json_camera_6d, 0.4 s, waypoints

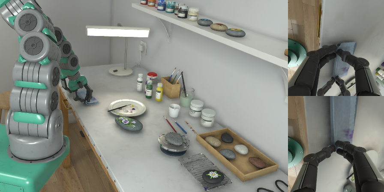R -295 18 1522, 24 74 63, 77 -54 34, 0, tips 0 -10 144, 12 7 146, -12 8 145. L -377 -34 1615, 23 81 54, 79 -48 38, 0, tips 0 11 144, 12 -6 146, -12 -6 145. Camera 697, 7 -91 -42
{"right": {"position": [-0.295, 0.018, 1.522], "rotation": [-0.588, -0.409, 0.697, 0.774, -0.536, 0.339], "gripper": 0.000, "thumb": [0.000, -0.010, 0.144], "index": [0.012, 0.007, 0.146], "middle": [-0.012, 0.008, 0.145]}, "left": {"position": [-0.377, -0.034, 1.615], "rotation": [-0.568, -0.337, 0.751, 0.790, -0.481, 0.381], "gripper": 0.000, "thumb": [0.000, 0.011, 0.144], "index": [0.012, -0.006, 0.146], "middle": [-0.012, -0.006, 0.145]}}

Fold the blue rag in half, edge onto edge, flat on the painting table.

{"right": {"position": [-0.295, 0.016, 1.522], "rotation": [-0.588, -0.411, 0.696, 0.774, -0.537, 0.337], "gripper": 0.026, "thumb": [0.000, -0.022, 0.145], "index": [0.012, 0.021, 0.147], "middle": [-0.012, 0.020, 0.146]}, "left": {"position": [-0.377, -0.034, 1.616], "rotation": [-0.569, -0.337, 0.750, 0.789, -0.482, 0.381], "gripper": 0.026, "thumb": [0.000, 0.022, 0.145], "index": [0.012, -0.020, 0.146], "middle": [-0.012, -0.020, 0.147]}}
